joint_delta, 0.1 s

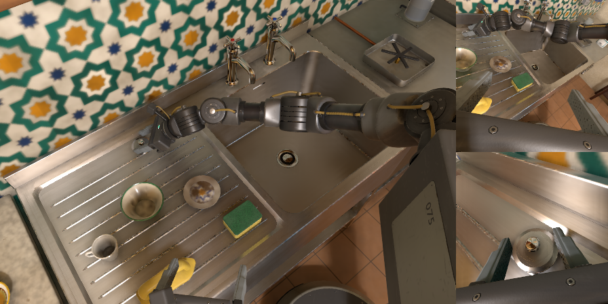R joints 40 32 -29 58 -24 -26 -132, 768 -419 920, 80 4 -59, 5 -100 0, 60. L joints 70 36 -50 117 -61 16 -91, 461 32 1229, -8 -88 -46, -99 0 16, 110. Torso joints 848. Camera 403 200 1851, 8 -55 -83, -99 -14 0

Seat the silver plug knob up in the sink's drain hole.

R500500500499500500500460
